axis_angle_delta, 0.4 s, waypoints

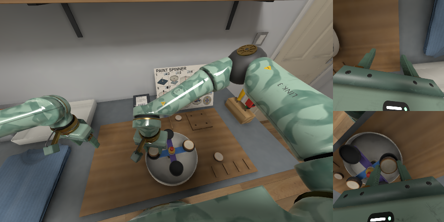R 332 -4 152, 0 0 -100, 34 94 0, 46. L 407 264 168, 0 0 -100, 35 94 0, 70. Base. Head -12 47. Camera 127 -16 603, 67 -14 -73, -20 -98 0

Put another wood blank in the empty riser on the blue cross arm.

right position: 0.0 0.1 -1.5; rotation: 0.79 -0.61 -0.09 0.2; gripper: 3.4
left position: 0.0 0.0 0.0
base: 0.0 0.0 0.0
